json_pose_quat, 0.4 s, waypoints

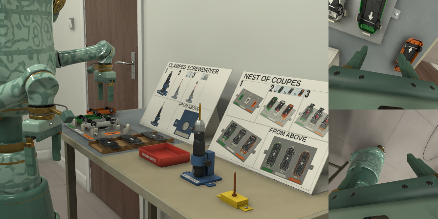R 308 -279 66, -1 0 -100, 0 -100 0, 110. L 144 502 102, 0 -1 -100, -81 58 -1, 74. Base. Camera 875 -1180 406, -26 95 -19, 96 26 0
{"right": {"position": [0.308, -0.279, 0.066], "rotation": [0.001, -1.000, 0.000, 0.005], "gripper": 0.110}, "left": {"position": [0.144, 0.502, 0.102], "rotation": [0.002, 0.456, -0.890, 0.005], "gripper": 0.074}, "base": [0.000, 0.000, 0.000]}

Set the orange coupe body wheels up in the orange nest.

{"right": {"position": [0.309, -0.278, 0.066]}, "left": {"position": [0.092, 0.589, 0.096], "rotation": [-0.003, 0.425, -0.905, -0.002]}}
